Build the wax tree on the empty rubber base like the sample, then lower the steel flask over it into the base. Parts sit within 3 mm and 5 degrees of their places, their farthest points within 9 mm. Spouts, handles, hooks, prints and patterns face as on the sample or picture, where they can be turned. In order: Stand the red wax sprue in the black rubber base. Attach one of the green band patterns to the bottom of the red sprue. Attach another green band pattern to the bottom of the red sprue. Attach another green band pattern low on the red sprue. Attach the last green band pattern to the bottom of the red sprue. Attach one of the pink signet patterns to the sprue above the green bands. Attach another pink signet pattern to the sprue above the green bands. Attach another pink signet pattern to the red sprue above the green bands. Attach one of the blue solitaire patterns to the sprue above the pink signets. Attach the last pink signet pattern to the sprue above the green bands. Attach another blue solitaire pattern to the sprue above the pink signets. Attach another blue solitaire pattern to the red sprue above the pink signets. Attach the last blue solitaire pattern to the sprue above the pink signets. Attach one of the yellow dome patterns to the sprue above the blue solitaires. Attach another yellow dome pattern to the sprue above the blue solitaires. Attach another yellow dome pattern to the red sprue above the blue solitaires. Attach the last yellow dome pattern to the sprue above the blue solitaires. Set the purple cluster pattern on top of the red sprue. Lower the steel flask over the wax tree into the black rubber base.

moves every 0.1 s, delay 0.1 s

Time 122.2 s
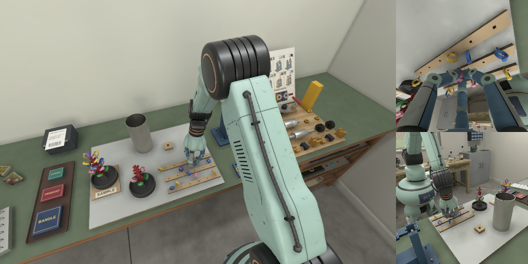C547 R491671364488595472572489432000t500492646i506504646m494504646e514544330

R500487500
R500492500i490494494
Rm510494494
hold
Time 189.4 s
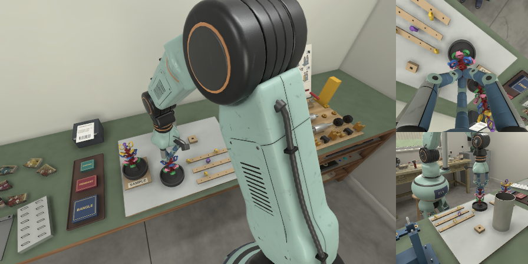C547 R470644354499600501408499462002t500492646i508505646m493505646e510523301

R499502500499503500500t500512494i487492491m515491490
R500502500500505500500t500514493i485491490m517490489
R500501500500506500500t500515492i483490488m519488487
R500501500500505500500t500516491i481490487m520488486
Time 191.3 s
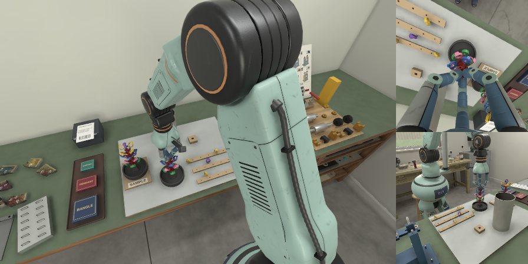C547 R470644355500600501403500475001t500493646i509504646m494505646e509524302

R500503500500504500500
R500503500500507500500
R500503500500505500500
hold
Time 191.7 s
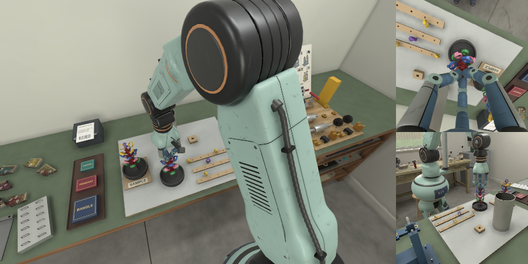C547 R470644355499600501402500480001t500493646i508504646m493505646e509524302

hold
R500503500499505500500m517485486
R500503500499510500500
Ri479493486
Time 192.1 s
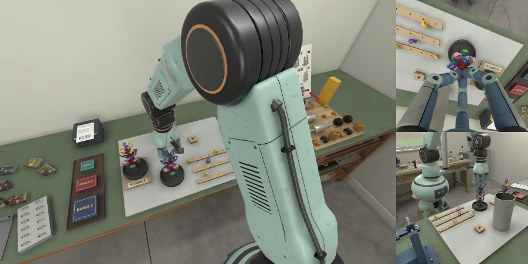C547 R469645355499600500401499486001t500493646i509504646m494505646e509524302

hold
R501503499500501499500
hold
R500503500500500500500
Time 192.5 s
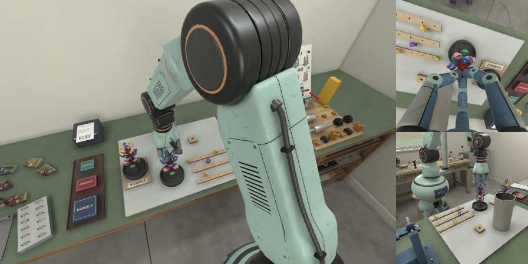C547 R470645355500600501400500490001t500493646i508504645m494505646e509524302

R500503500
Ri479494487m516484487
R500503500500499500500
R500503500500493500500
R500503500500487500500
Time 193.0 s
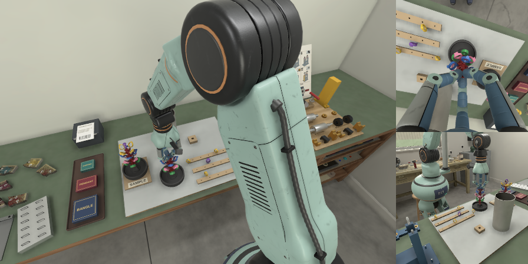C547 R470645355499600501401500489001t500493646i508505645m493505646e509524302

R500503500500483500500
R500503500500484500500
R500503500499490500500t500512493i481489486m519495489
Rt500511493i488488491m520499489
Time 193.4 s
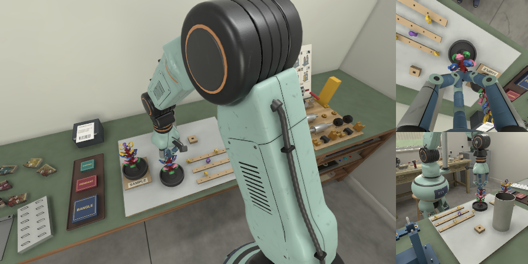C547 R470645355499600501405500468000t500496644i502508643m492494644e509524302

R500502500
hold
Ri489487490
R501501499
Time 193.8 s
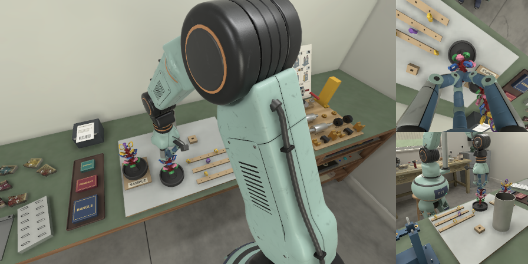C547 R470645355499600500406499465000t500496644i501507643m492494644e509524302

R502501498
R503501497
R503501497t500510494i491488492m519500490
R502500498t500497502i507497503m504509502
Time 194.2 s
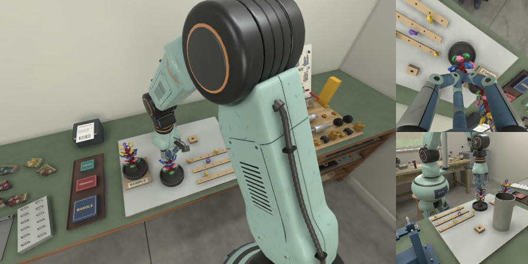C547 R471645354499600500406499465000t500496644i500507642m491494644e510524302

Rt500502499i501493499m511505497
Rt500508495i494489494m519501491
Rt500513492i487486489m525497486
Rt500512493i487489490m523496487
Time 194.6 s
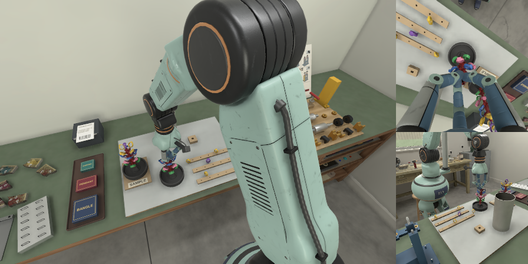C547 R471645353499600500406499465000t500496644i501507643m490494645e510524302

R502499501t500507496i493491494m518499491
R503498503t500496500i504497500m507505497
R503496504t500489502i512502504m497510501
R503495504t500488502i512503504m496511502
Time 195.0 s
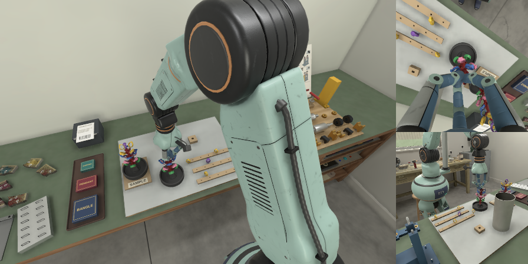C547 R472644354499600500406499465000t500495644i500508643m489494645e510523302

R502493503t500488502i512504503m494512502
R501491502t500492501i510501502m495509501
R501489500
R501487500500499500500m499503500
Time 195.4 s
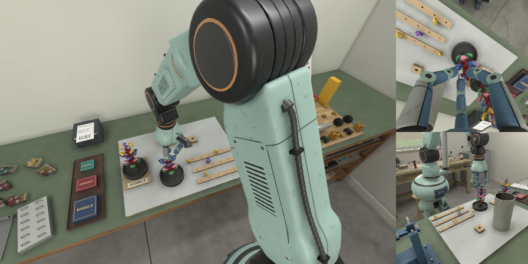C547 R473641355499600500406499465019t500482646i514510646m484507646e512522301

R502487503500494500500m500501500
R505490505499489501500
R508497508498484501500t500501500m501500500
R510503511498480502500
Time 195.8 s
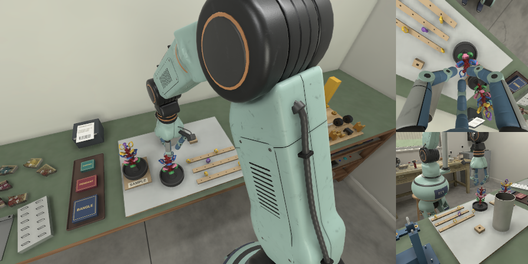C547 R474636356499600500410499457022t500481646i516509647m483509647e514521299

R511511512498476503500
R512517513498475503500
R512522513498475503500
R512526513498474504500
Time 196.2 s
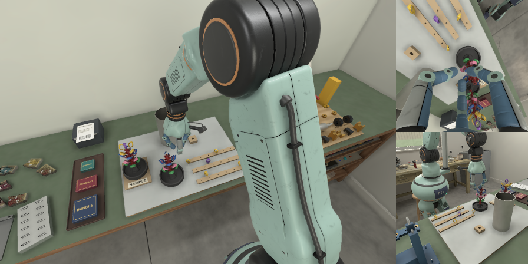C547 R479642362496600495433493426021t500482646i516509647m484509647e514524304

R513531513499474504500
R513535513499475504500
R510536511499478504500
R508534510500482503500
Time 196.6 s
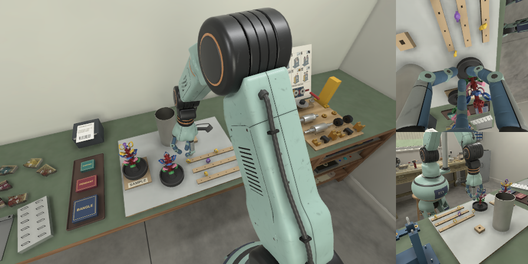C547 R485656367493599490466488407021t500482646i516509647m484509647e513531315

R506526506500488502500
R503519503500493501500
R501510501
hold
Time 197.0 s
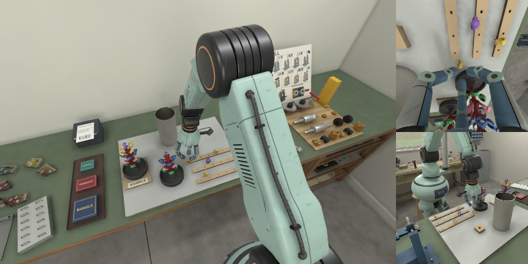C547 R487666370492599488481487403021t500482646i516509647m484509647e512538323

hold
R500506499499499501500
R500513499498499502500
R500515499498499501500
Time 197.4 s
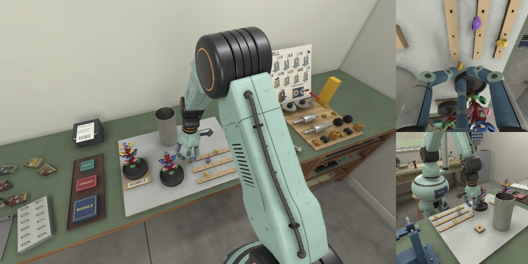C547 R487668369491599487482486403021t500482646i516509647m484509647e512539324

R500513500
R500511499
R499509499t500504500i496497500m504498500
R499506499
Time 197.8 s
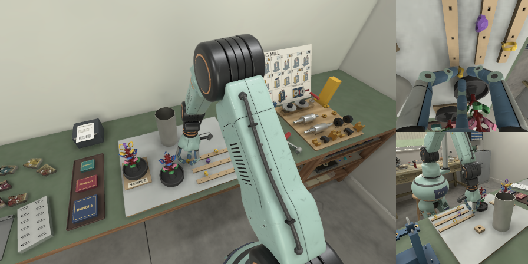C547 R487673369491599486483484403021t500482646i516509647m484509647e511543327

R500504500t500504500i495497500m504498500
Rt500504501i495497500m504497500
Rt500504501i495497500m504497500
R500500500t500505500i495497500m504497500
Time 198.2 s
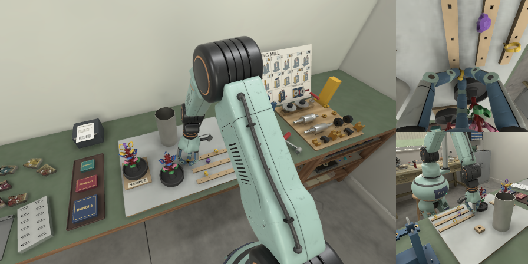C547 R486675369491599486483484403009t500487647i511506647m489506647e511544328

Rt500506500i495497500m505498500
R500496500t500506500i495497500m505498500
R500492500t500500499m505497499
R500488500t500503498i495497497m504497497
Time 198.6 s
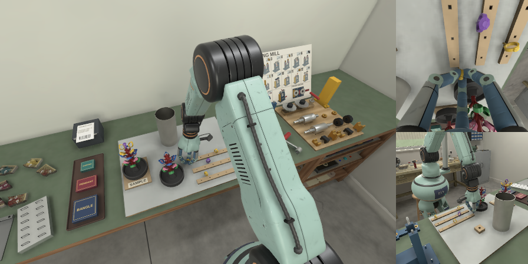C547 R486675369491599486483484403002t500492648i507504648m492505648e511544328

R500485499t500507495i491494493m508494494
R500485499t500510495i488493491m511493492
R500488500
R500492501t500509495
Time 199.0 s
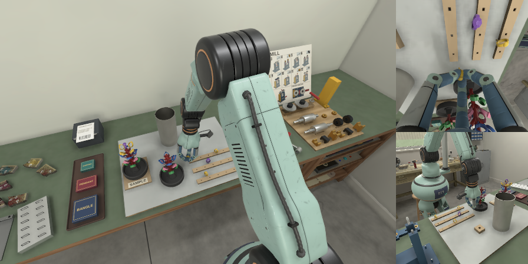C547 R486668369491599486483485403000t500492646i505503647m494504646e512540325

hold
hold
hold
R497490501500504498500t500509496
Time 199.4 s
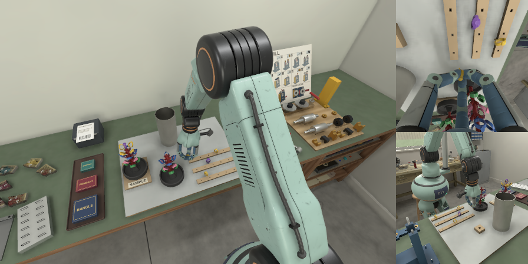C547 R486667369491599486483484403000t500492646i505503646m494504646e512539324

R493480503499508495500
R488477505499513492500
R484479507498518489500
R482482507498522487500
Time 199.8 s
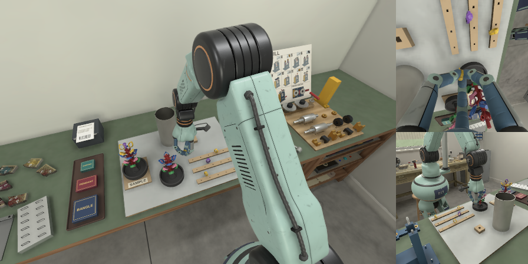C547 R483659371498599486467486407000t500493646i505503647m494504646e511537322

R481485506499523486500
R480486504501524485500
R480487502502525485500
R481488500503526484500
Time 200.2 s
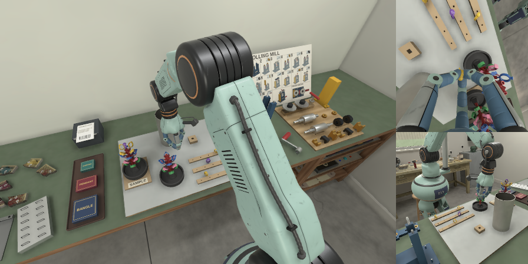C547 R475652373513598483435496424000t500493646i505503647m494504646e504541321

R481489499503526484500
R481490497505526483500
R483491496506526483500
R483492494507525483500
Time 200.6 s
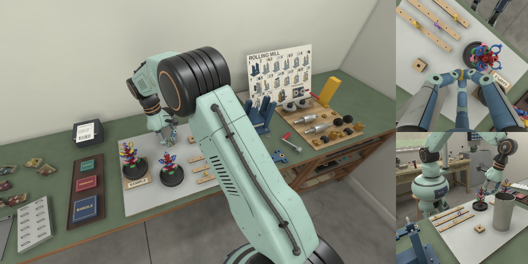C547 R467647372530594481412519456000t500493646i505504647m494504646e496547322

R484493492508524483500
R486494490509524483500
R488495490510522484500
R489496489510519485500
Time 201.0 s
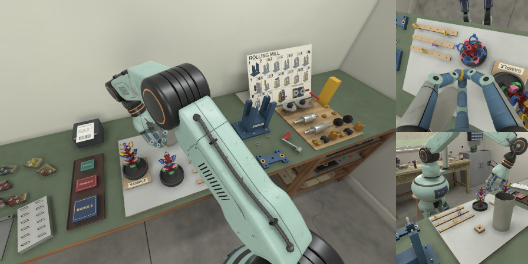C547 R461644368545587479411545493000t500493646i505504647m494504646e488554322

R491497489509517487500
R493499489509515488500
R496500488508514489500
R499502488507511491500
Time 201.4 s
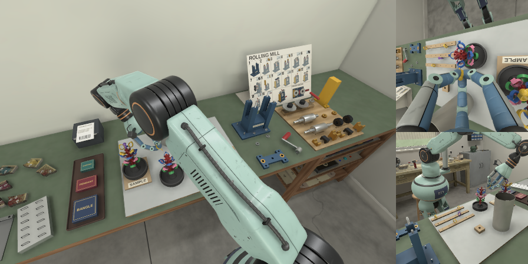C547 R458642363556580478423560522000t500493646i505504647m494504646e481560320

R501504489505508493500
R502503494502504496500
hold
hold
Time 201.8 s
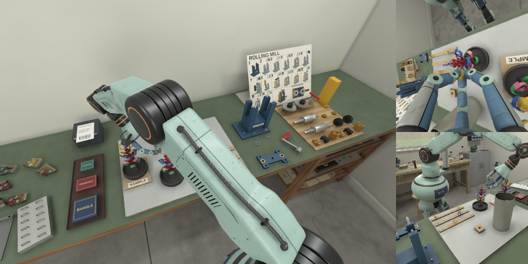C547 R458643359560576477431564533000t500493646i505504647m494504646e479562319

R500500500
R500501499
R502503499502499500500
R504504499503498500500
R504504498
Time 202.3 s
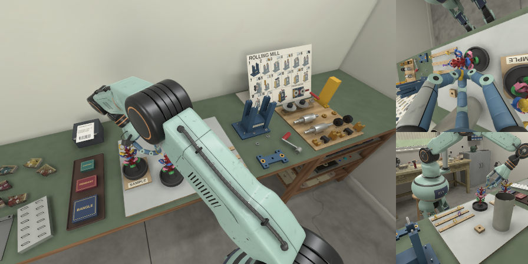C547 R458644359561576478431564533000t500493646i505504647m494504646e479561319

R504504498501500501500
R504504498501500501500
R504504498501500502500
R504505498501500503500
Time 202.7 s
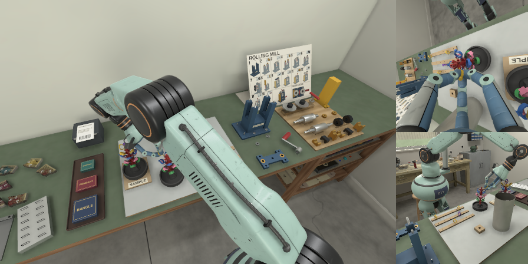C547 R460646358560577480430563534000t500493646i505504647m494504646e480559318

R505505497502500503500
R505507497502499502500
R504508498501499502500
R503509499
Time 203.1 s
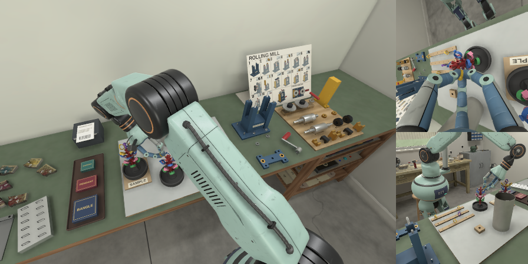C547 R462646358558580483428560535000t500491647i505503646m494504646e482555317

R502508500
R501504500
R501500500
R501499500
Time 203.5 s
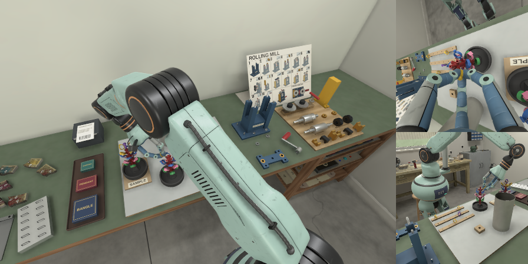C547 R462646357557580483427559535000t500491647i505503646m494504646e482554317

hold
hold
hold
Rt500505497i493496495m506496496
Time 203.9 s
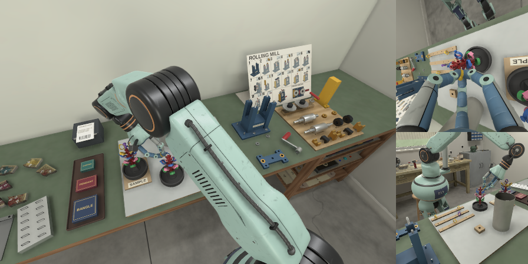C547 R462646357557580483427559535000t500492646i505503646m494504646e483553316

Rt500498499i501500499m499500499
Rt500494500i507503500m494503500
Rt500493500i507503500
Rt500494501
hold
Rt500499500
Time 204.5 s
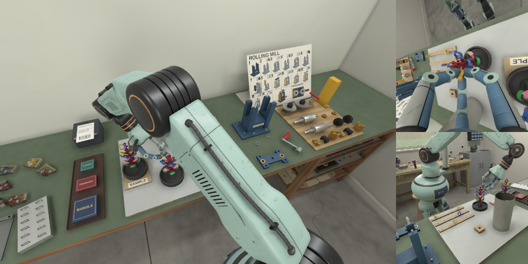C547 R462646357557581483427559535011t500486646i511506646m489507646e483553316

R499500500t500499500i502502500m498501500
Rt500499500
R499499501t500497500i503502500m497502500
R498498501
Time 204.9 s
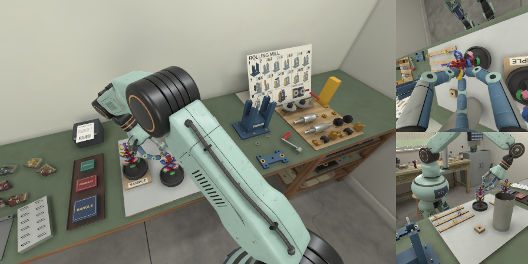C547 R462646357557581483427559535015t500484647i513508646m487508646e483553316

R498497501
R497495501
R496493502
R495492503
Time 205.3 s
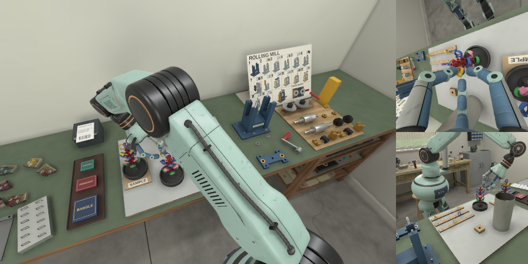C547 R461644358557581483427559535020t500482647i515509646m485509646e483553316

R494491504500500501500
R499492511498496504500
R506494519496492508500
R519499524493486513500
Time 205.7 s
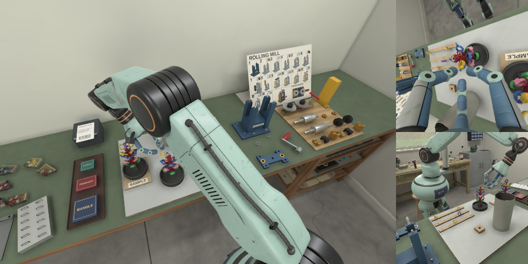C547 R459641360555582484425557533020t500482647i516509646m485509646e483553317

R530504525491481517500
R536509520492478519500
R538512514493476520500
R538514506494476519500
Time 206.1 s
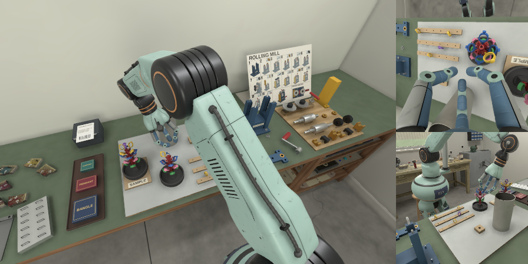C547 R472643371536592486407536500020t500482647i516509646m485509646e494545319

R537515500496476519500
R535515494498476518500
R534516489499477516500
R531516485500479515500
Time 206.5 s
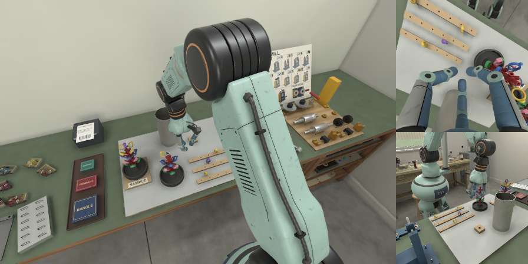C547 R486649371516598490406512468020t500482647i516509646m485509646e508535317

R528516482500480514500
R526517480501481512500
R523517478502483511500
R520517478502485510500
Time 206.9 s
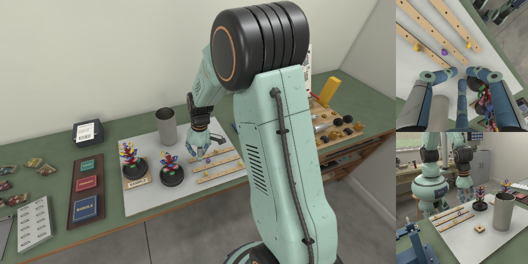C547 R499658363497600493421493439020t500482647i516509646m485509646e517529314

R517517479502487508500
R512517484502491506500
R507515489501494504500
R503509494
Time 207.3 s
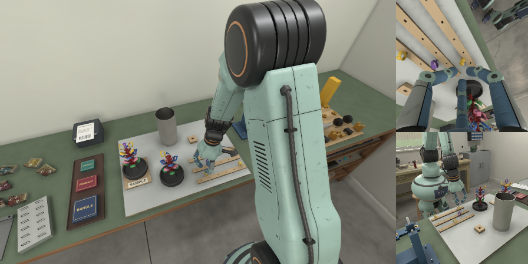C547 R505664355487599494433487427020t500482647i516509646m485509646e522528314

hold
R500500500
hold
R500501500
R500507499500501499500
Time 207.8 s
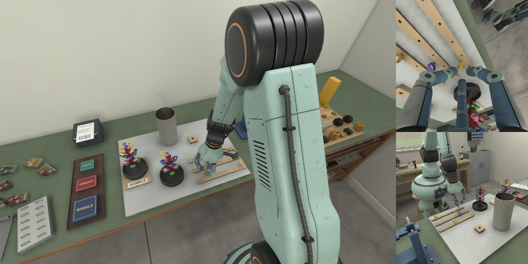C547 R506667354486599494435486426020t500482647i516509646m485509646e522529316

R499513498500502499500
R499514499
R500513500
R500512500
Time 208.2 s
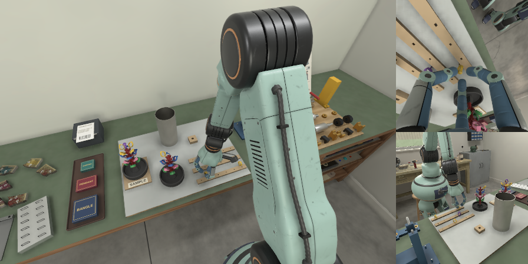C547 R506672353487599494433487427020t500482647i516509646m485509646e521531318

R499509500t500505500i496498500m503498500
R499506500
R500504500t500505500i496498500m504498500
Rt500505500i496497500m504498500
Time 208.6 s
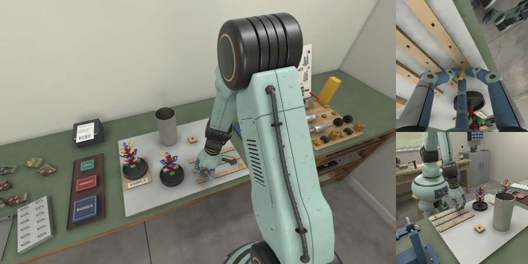C547 R506675353487599494433487427014t500486647i513508646m487508646e520534321

Rt500505500i496498500m504498500
Rt500505500i496497500m504498500
R499499500t500505500i496497500m504497500
R499496500t500505500i496497500m504497500
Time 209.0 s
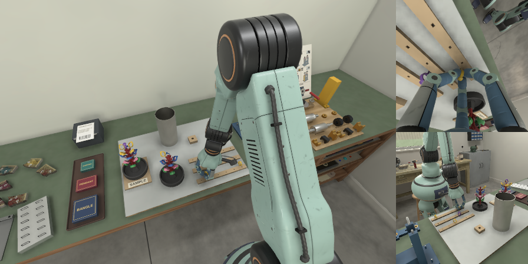C547 R506676353487599494433487427005t500490647i509505647m491506647e520534322

R500492500t500501500i500500499m505497500
R501488499t500502499i498498499m502498499
R501486499t500505497i494496496m506496496
R500485500t500509495i489493494m509494493
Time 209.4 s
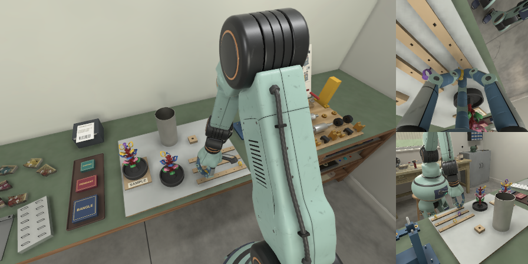C547 R506672353487599495433487427002t500492647i508505647m493505648e521532319

R500487500t500510494i488492492m511493492
R500492500t500510495i489493493
hold
hold
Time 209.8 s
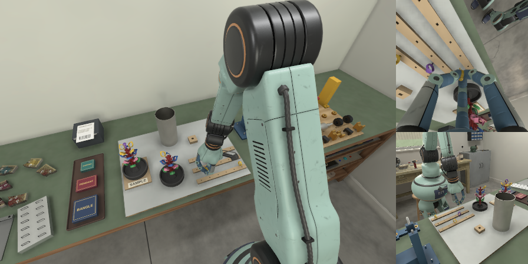C547 R506667353486599495433487427000t500493646i506504646m494505646e522529316

R498490500500500498500
R494479498500499497500
R485472495500496494500
R477470493500494490500
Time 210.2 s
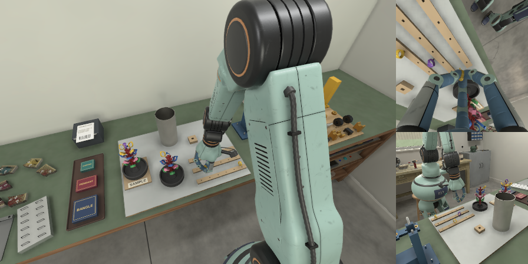C547 R505663353489599494433488426000t500494646i506505646m494505646e522526312

R468470490503493487500
R462472488506492486500
R459475487510490487500
R459480487514490488500
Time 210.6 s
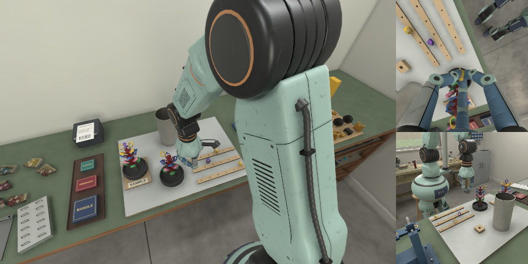C547 R490648348509600501442506418000t500494646i506505646m494505646e516521300

R463485489517491491500
R469490490518491494500
R474493492518492497500
R477496494518493498500
